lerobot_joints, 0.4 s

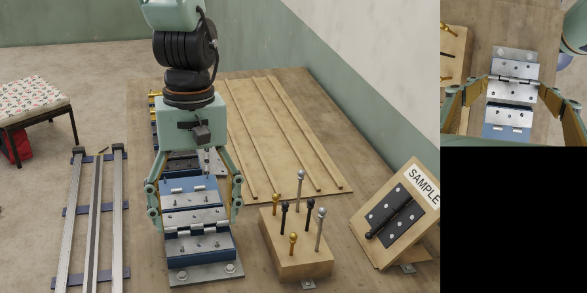R joints 46 24 134 -15 29 148, 334 -373 62, -18 0 -98, 0 100 0, 127. Torso joints 82. Base. Camera -305 -300 659, 82 -15 -56, -18 -98 1
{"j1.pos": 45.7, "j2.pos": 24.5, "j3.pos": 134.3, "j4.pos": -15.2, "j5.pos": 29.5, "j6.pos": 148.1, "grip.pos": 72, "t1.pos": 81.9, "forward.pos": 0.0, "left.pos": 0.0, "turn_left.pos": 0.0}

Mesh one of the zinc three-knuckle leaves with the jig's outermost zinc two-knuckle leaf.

{"j1.pos": 45.5, "j2.pos": 25.5, "j3.pos": 135.1, "j4.pos": -16.8, "j5.pos": 27.4, "j6.pos": 150.0, "grip.pos": 67, "t1.pos": 82.0, "forward.pos": 0.1, "left.pos": 0.0, "turn_left.pos": 0.0}
